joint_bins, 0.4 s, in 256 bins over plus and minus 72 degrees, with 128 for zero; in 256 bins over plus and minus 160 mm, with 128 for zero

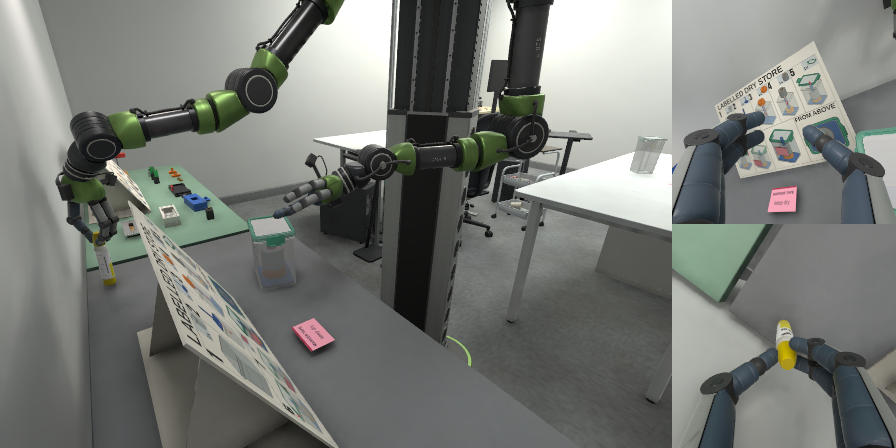R joints 23 38 46 -33 -58 -122, 658 -517 128, 0 0 -100, -35 94 0, 10, tips 0 -13 144, 12 14 146, -12 15 146. L joints -48 -12 101 -3 -26 67, 485 -102 217, 98 -20 -9, -21 -77 -60, 41, tips 0 30 145, 12 -29 146, -12 -29 146. Torso joints 759. Base. Camera 989 316 457, -79 -48 -39, -51 86 -1

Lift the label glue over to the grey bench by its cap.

128 128 131 129 126 127 0 128 130 126 128 126 127 128 126 126 129 127 127 127 131 125 84 128 128 128 128 128 128 128 128 128 128 128 128 128
